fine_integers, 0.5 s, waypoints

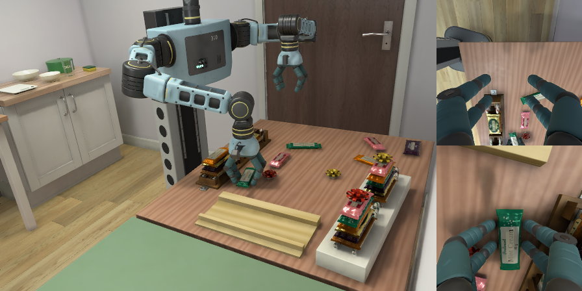R 540 -259 14, 1 0 -100, -89 -47 0, 39, tips 19 -28 131, 19 28 131, -19 27 131, -19 -28 131. L 403 141 170, 0 -1 -100, 97 24 0, 53, tips 18 34 131, 19 -35 131, -19 -35 131, -19 34 131. Base. Camera 1193 -928 544, -69 60 -41, 68 72 -8
54038,-25908,1445,-26884,16234,-98,3912,1883,-2762,13097,1857,2770,13074,-1857,2734,13064,-1857,-2792,13085,40268,14059,16997,19296,24718,-33,5271,1850,3437,13076,1857,-3453,13105,-1857,-3477,13100,-1857,3449,13071,0,0,0

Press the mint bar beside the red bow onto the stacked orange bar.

53853,-25866,1237,-26992,16155,36,1541,1891,-1546,12812,1857,1159,12694,-1857,1115,12688,-1857,-1098,12710,40296,14068,16977,19299,24723,-22,5317,1850,3419,13075,1857,-3475,13106,-1857,-3549,13103,-1857,3511,13073,3,-12,2
